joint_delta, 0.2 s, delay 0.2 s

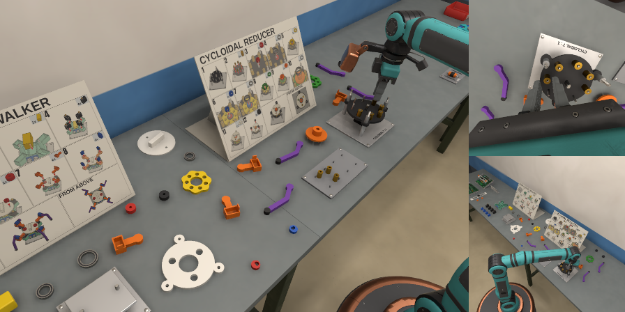R joints 11 -1 101 0 80 -60, 636 -110 100, 0 1 -100, -75 66 0, 22. Base. Camera -38 772 741, 63 -36 -69, -43 -90 7

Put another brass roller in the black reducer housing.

R462469486500544544500 B500500500
